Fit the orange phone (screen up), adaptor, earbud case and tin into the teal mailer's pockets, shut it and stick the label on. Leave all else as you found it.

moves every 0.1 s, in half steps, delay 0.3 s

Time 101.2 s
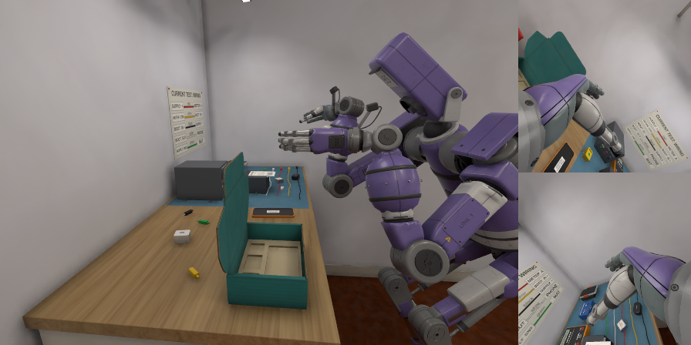C515 R546519533413536535533489594096t515488623i521606624m504606625r487607622e572580490 L524524433440500580580495560096t515512623i521394624m504394625r487393622e587592382

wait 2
Li501500500r500511501
Li502500500m501500500r500542494
Li502500500m502500500r502563467
Lr503549448
Lr502521457
Lr501502478
Lr500499492
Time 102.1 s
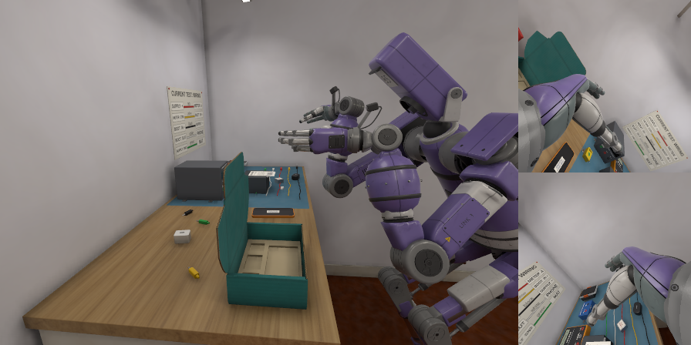C515 R546519533413536534533489594096t515488623i521606624m504606625r487607622e572580490 L524524433440500580580495560096t515512623i523395624m505394625r489451601e587592382

hold
Rm500498500 Lr500500499
Ri498500500m500481499r500489501
Ri496500500m500456485r500458494
Ri495500500m502446462r502437467
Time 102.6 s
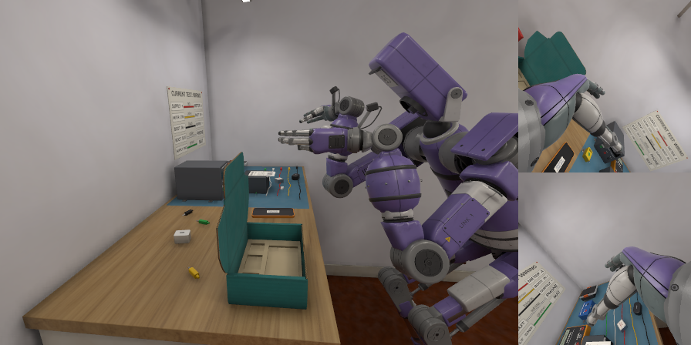C515 R546519533413536534533489594096t515488623i521606624m504606625r487607622e572580490 L524524433440500580580495560096t515512623i523394624m506394625r490459566e587592382

Rm502461457r503451448
Ri498500500m502484471r502480459
Rr501497481
Rm500499494r500499493
Ri500499500m500500495r500500495 Li500502501
